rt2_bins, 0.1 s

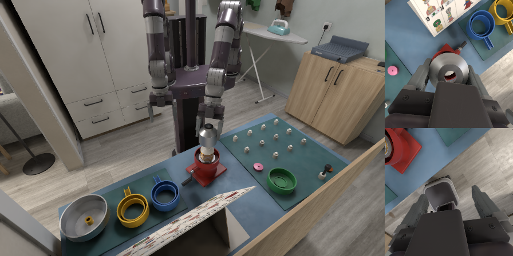R 310 -245 211, 14 -3 -99, -21 -98 0, 94. L 495 -98 226, 37 -24 -90, -55 -84 0, 72. Base. Camera 1025 -317 740, -74 21 -64, 29 96 -1

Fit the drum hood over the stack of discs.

0 128 128 128 128 128 128 0 128 128 117 128 128 128 73 128 128 128
